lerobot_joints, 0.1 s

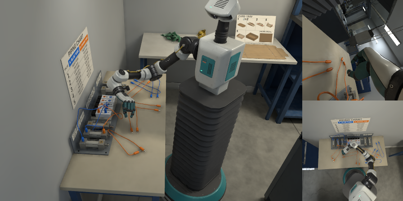R joints 15 38 100 103 -85 -96, 454 -221 972, 41 49 -77, -29 87 40, 13, tips 15 27 124, 16 67 125, 7 43 74, -10 40 66, -22 39 60. Torso joints 399. Base. Camera 1033 604 1864, -53 -58 -61, -75 66 2
{"j1.pos": 15.4, "j2.pos": 38.1, "j3.pos": 99.6, "j4.pos": 103.5, "j5.pos": -84.9, "j6.pos": -95.5, "grip.pos": 14, "thumb_x.pos": 15.1, "thumb_y.pos": 26.8, "thumb_z.pos": 123.9, "index_x.pos": 15.6, "index_y.pos": 67.1, "index_z.pos": 125.4, "middle_x.pos": 6.6, "middle_y.pos": 43.2, "middle_z.pos": 73.9, "ring_x.pos": -9.9, "ring_y.pos": 40.4, "ring_z.pos": 66.1, "little_x.pos": -21.5, "little_y.pos": 39.1, "little_z.pos": 59.7, "t1.pos": 399.3, "forward.pos": 0.0, "left.pos": 0.0, "turn_left.pos": 0.0}

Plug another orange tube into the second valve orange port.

{"j1.pos": 15.5, "j2.pos": 38.0, "j3.pos": 99.6, "j4.pos": 103.3, "j5.pos": -84.9, "j6.pos": -95.5, "grip.pos": 14, "thumb_x.pos": 15.1, "thumb_y.pos": 26.8, "thumb_z.pos": 123.9, "index_x.pos": 15.5, "index_y.pos": 67.3, "index_z.pos": 125.4, "middle_x.pos": 6.6, "middle_y.pos": 43.2, "middle_z.pos": 73.2, "ring_x.pos": -9.9, "ring_y.pos": 40.5, "ring_z.pos": 65.5, "little_x.pos": -21.5, "little_y.pos": 39.1, "little_z.pos": 59.7, "t1.pos": 399.3, "forward.pos": -0.1, "left.pos": -0.4, "turn_left.pos": 0.1}
